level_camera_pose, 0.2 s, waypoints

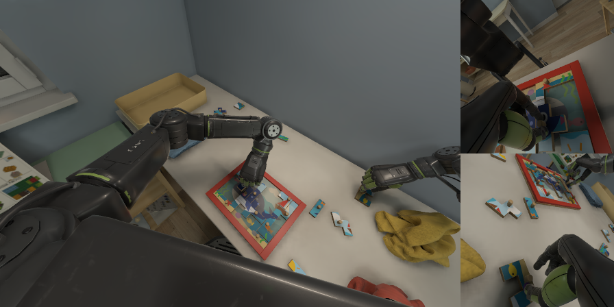R 532 561 233, 0 100 0, -100 0 5, 14, tips 15 26 124, 15 68 126, 7 44 74, -10 41 66, -22 39 59. L 60 541 264, 0 100 0, 46 0 89, 1, tips 15 -34 125, 16 -57 125, 6 -43 71, -10 -41 63, -21 -39 57. Base. Camera 606, 0 81 59, 100 0 0
R633640308500600500400500505014t500500500i500500500m500500500r500500500l500500500 L515635316500600500546500589001t500500500i500500500m500500500r500500500l500500500 B500500500

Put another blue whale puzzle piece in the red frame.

L515638316500600499546501589000t500497499i500502499
